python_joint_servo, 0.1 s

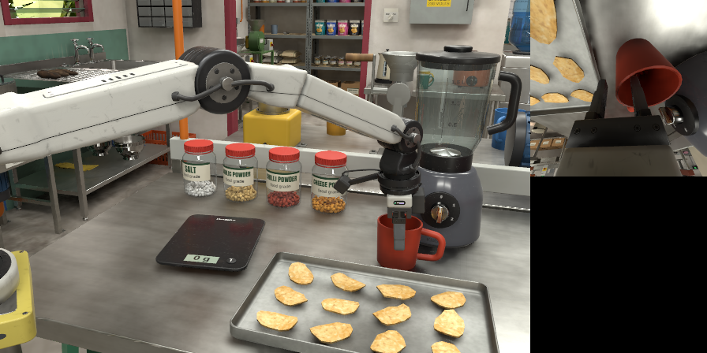R joints -4 73 40 -1 61 44, 767 40 926, 11 -1 -99, 64 77 7, 34. Camera 209 -555 1307, 42 85 -32, 90 -44 0
arm.servo_j([-0.064, 1.280, 0.698, -0.014, 1.057, 0.768])
arm.gripper.move(0.034)

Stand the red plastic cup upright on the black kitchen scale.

arm.servo_j([-0.064, 1.286, 0.693, -0.014, 1.055, 0.768])
